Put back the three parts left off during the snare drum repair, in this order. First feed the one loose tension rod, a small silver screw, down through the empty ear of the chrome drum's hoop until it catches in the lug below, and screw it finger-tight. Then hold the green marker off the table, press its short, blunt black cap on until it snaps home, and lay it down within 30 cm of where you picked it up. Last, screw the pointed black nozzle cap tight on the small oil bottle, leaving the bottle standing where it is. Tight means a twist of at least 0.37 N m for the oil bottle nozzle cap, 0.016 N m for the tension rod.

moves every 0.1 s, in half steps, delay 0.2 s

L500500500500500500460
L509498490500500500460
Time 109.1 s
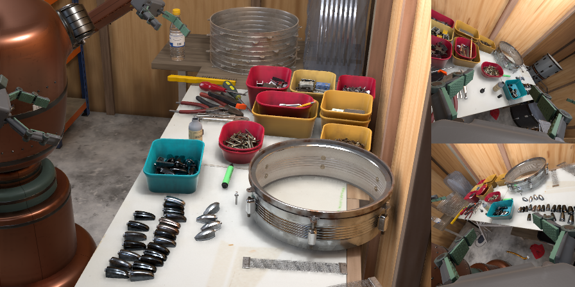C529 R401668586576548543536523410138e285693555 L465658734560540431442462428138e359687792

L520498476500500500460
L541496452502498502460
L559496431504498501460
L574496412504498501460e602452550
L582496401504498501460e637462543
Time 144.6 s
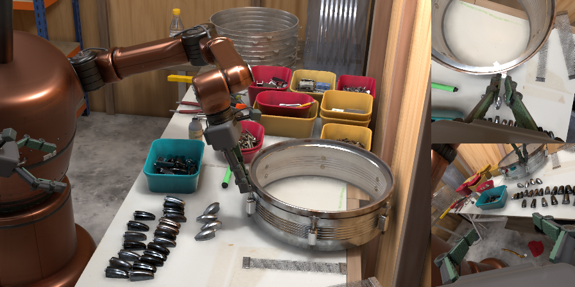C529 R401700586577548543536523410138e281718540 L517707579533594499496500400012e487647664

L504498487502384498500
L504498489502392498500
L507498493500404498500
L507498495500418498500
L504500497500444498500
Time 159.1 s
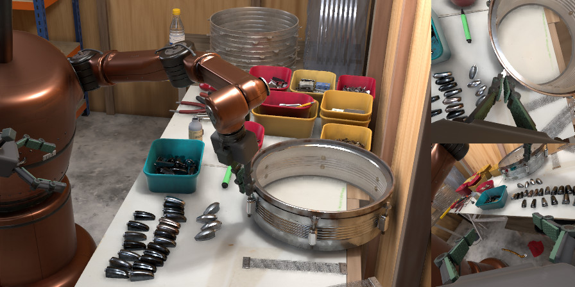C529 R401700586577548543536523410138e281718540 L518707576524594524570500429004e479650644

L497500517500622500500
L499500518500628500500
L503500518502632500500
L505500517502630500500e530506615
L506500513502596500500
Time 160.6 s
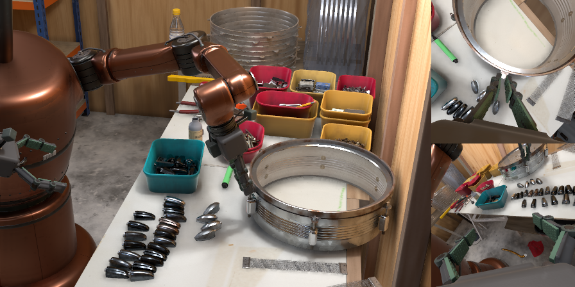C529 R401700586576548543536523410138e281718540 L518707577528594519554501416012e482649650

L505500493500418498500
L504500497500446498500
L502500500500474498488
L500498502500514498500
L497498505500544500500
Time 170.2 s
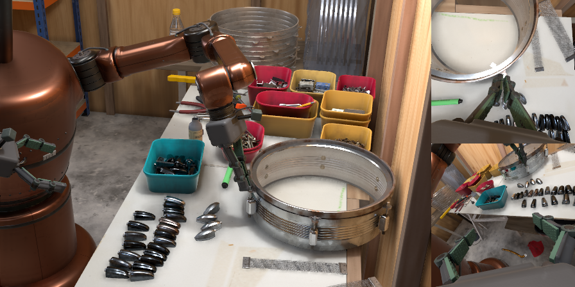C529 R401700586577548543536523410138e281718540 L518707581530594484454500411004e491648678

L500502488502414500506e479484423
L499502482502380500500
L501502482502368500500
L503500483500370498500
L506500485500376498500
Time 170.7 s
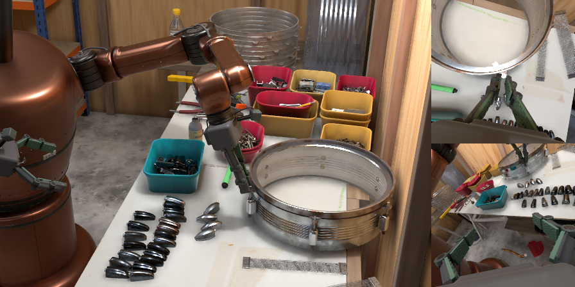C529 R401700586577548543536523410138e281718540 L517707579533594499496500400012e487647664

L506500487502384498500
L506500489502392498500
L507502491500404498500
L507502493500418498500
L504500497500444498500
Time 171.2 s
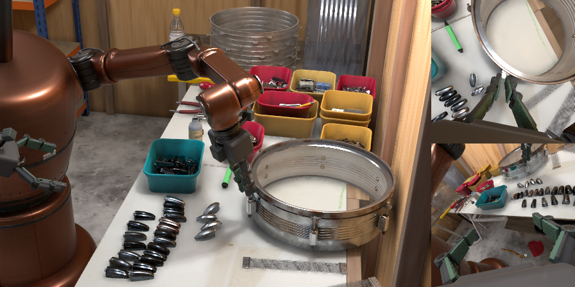C529 R401700586577548543536523410138e281718540 L519707576523594525571501429012e477651641

L502500500500474498488
L498500502500512498500
L497500505500546500500
L493500507500572500500
L493500509500590500500
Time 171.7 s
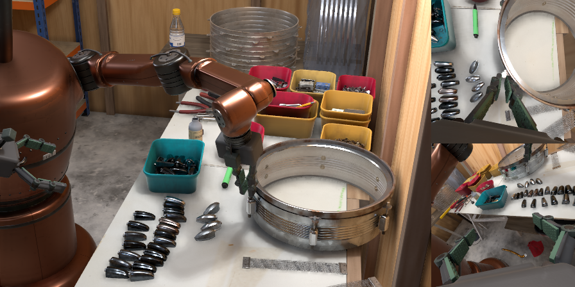C529 R401700586577548543536523410138e281718540 L519707576517594530587500450009e475652637

L492500514500604502500
L494500515500614502500
L497500517500622502500
L499500518500622500500e540488617
L500502514500604500500
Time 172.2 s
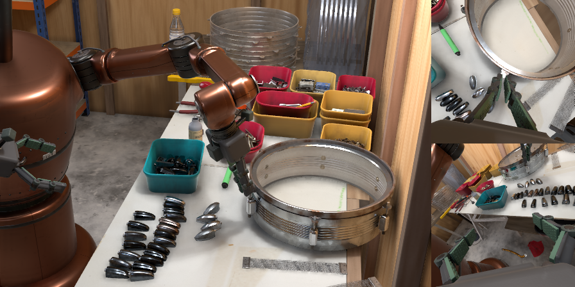C529 R401700586577548543536523410138e281718540 L518707577531594513539500408007e485648657

L502502512500578500500
L503502508502546500500
hold
hold
hold
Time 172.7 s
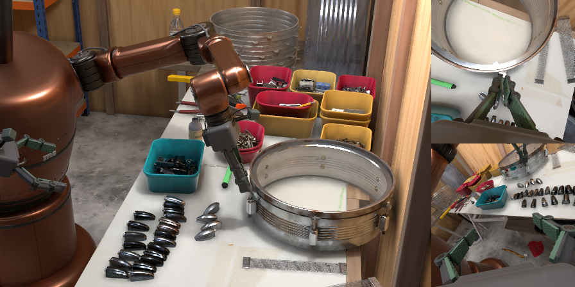C529 R401700586577548543536523410138e281718540 L517707580533594493481500402004e489647671

hold
L504500499
hold
hold
hold
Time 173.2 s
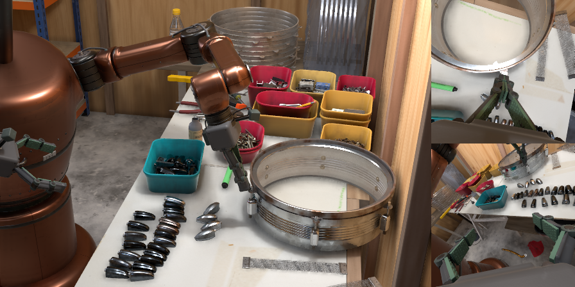C529 R401700586577548543536523410138e281718540 L517707580533594493479500402000e489647671

L502498500500500500510
hold
hold
L500500500
hold
L488490500
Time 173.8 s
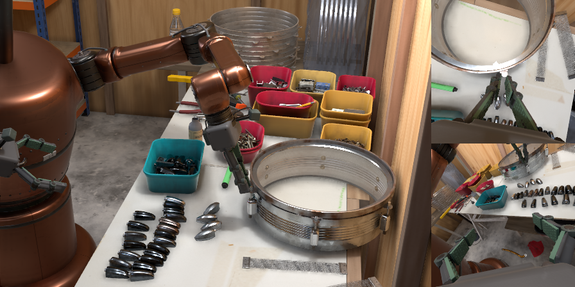C529 R401700586577548543536523410138e281718540 L517707580533594493479500402016e489647671

L475478498
L465466496
L462462494
L471472495
hold
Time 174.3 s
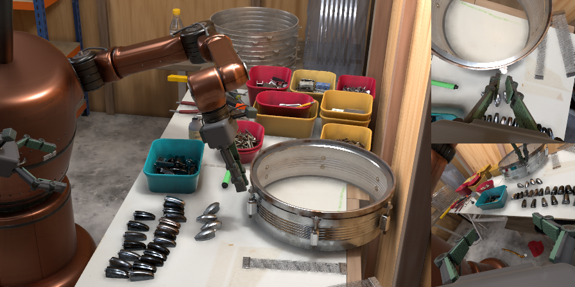C529 R401700586577548543536523410138e281718540 L514704580533594493479500402016e488645671

L492494499
hold
hold
hold
L500498500
R498492502 L498490500
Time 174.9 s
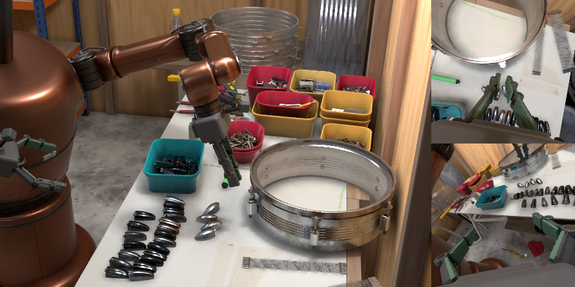C529 R401700586577548543536523410138e281718540 L511701579533594493479500402016e488644670

R498480502e494476503 L498476502498500498500e499496504
R496462503498500498500e490454510 L496458503e495486505
R496444503e486434515 L497440505e490474504
R497430505e488424514 L499426504e486464500
R498432502e492426514 L498430502e484458499
R500436500e494430515 L500436502e484458499
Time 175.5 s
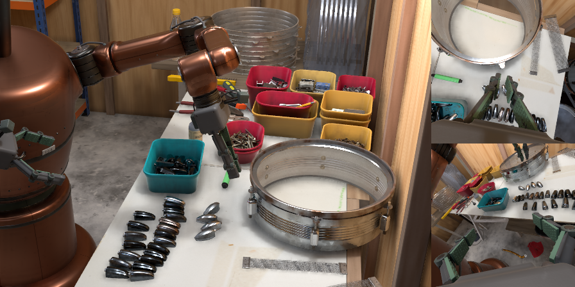C529 R400692586577548542536522409138e280709541 L510693579534594492479499402016e487641671

R500440502e493436517 L498440500e482456499
R500444500e491436520 L500442500e482454499
R500442500e491436520 L500442500e482452499
R500444500e491436520 L500444502e482450499
R500444500e491436518 L500444500e480450499
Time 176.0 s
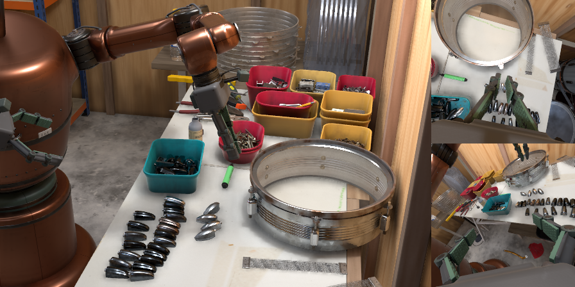C529 R401680586577548542536522409138e278696545 L510680579534594492479499402016e483632670

R500446500e491438518 L500448500e481452497
R500446498e491438518 L502450498e481454497
R500448498e491438518 L500452498e481456495
R500456498e491442518 L500458498e481458495
R502468500502500502500e491452518 L502470500e485468494
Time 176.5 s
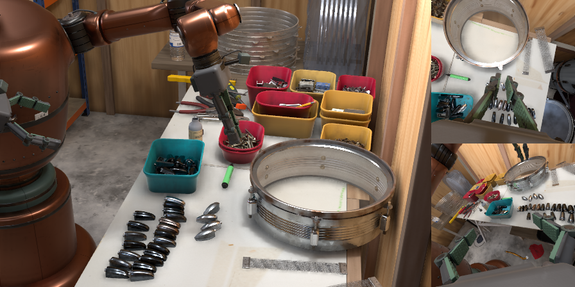C529 R401669586577548542536522409138e277683548 L510670579533594492479499402016e479622669

R502484498e492470512 L502486500502500500500
L502498500
hold
hold
hold
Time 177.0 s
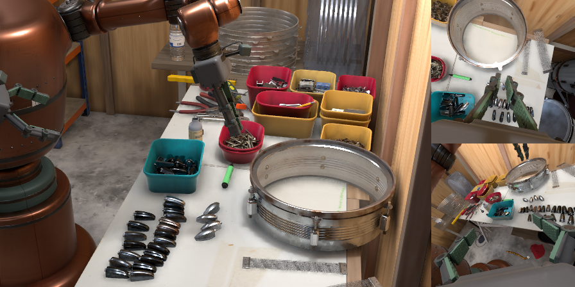C529 R401666586576548543536524410138e276677551 L511667579533594494479501402016e477618668

R498496502
R500498502500500500460 L500496500498500500524
R506502509498502500460 L499502506498506500500
R514506524498502502460 L497510519498514498500
R528514548494504503460 L496522537495528497500
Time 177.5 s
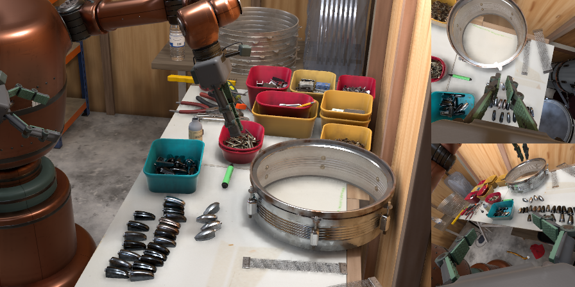C529 R401665586576548543536524410131e276677550 L511667579533594493479500402021e477618669

R542522570493506505460 L497532553493540497500
R556528590491510508460 L495542568493552497500
R564532603491512508460 L495546578493560495500
R568534610491512510460 L492550583491564495500
R570536614490512510460 L492552585491566495500
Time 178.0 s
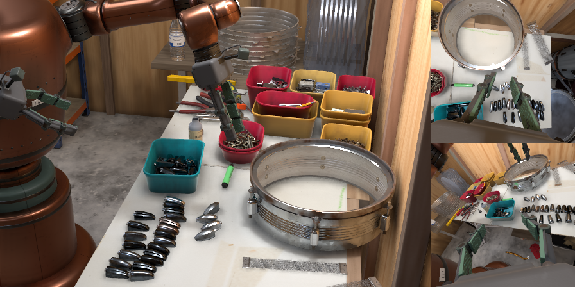C529 R410670599576553537531521407087e286674548 L510673589532593480453498412040e484622688

R571536616490512510462 L490552585491566495500
R573536615489512508500 L492552585491566495500
R570536614489512508500 L492552585491566495500
R570536614490512510500 L492554585491566495500
R571536616490514510500 L492554583491566495500
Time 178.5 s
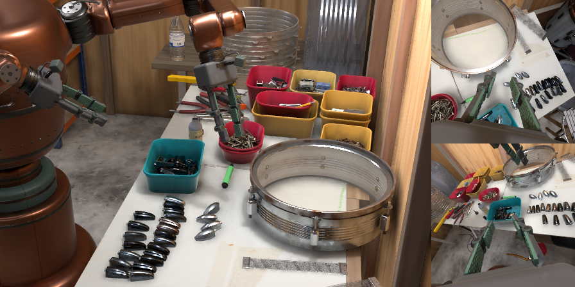C529 R425678621575560527522516404042e315669549 L509684606523590462419496441040e485625717

R573536615490514510500 L491554579491566495500
R573536615490514510500 L493556578491566495500
R570536614489512508500 L495564578491564495500
R570538614487512508500 L499574577491562493500
R568540614488512510500 L500582573491558493500
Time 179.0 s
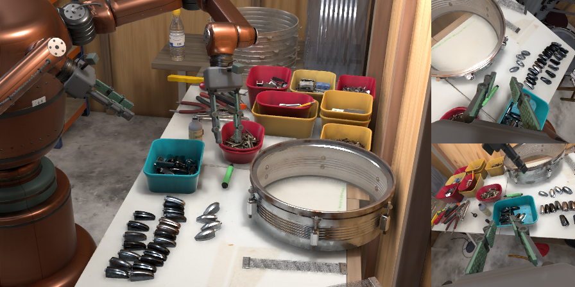C529 R440685644573567516512510401040e347666563 L507695622505587450401497483040e480625737

R566546612490512510500 L502576560491550493500
R564552611490512510500 L504564548493540495500
R558560604491510508500 L503542530495528497500
R553562594491508506500 L501522516
R541560576495508505500
